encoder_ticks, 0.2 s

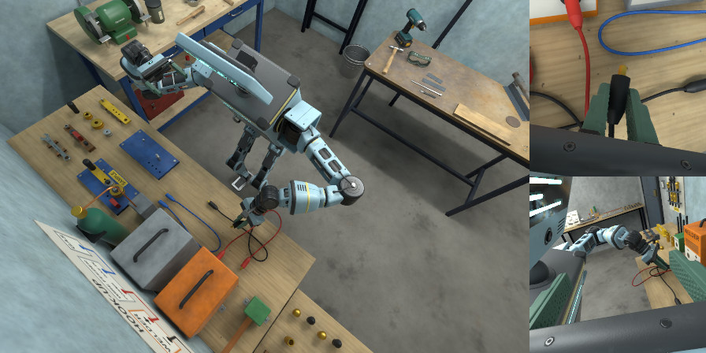R joints 85 42 0 125 -54 71 -1, 342 -169 442, 1 100 -7, 100 -1 -7, 110. L joints 123 79 -98 129 -111 54 32, 498 307 100, 56 -25 -79, -41 -91 -1, 19. Torso joints 395. Base. Camera 728 520 1174, -39 -23 -89, -64 76 9
3015,2531,2050,3466,1436,2861,2033,110,3445,2944,935,3511,790,2661,2415,19,395,0,0,2048

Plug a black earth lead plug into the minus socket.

3016,2531,2049,3465,1436,2861,2033,110,3432,2977,947,3492,759,2686,2470,0,395,0,0,2048
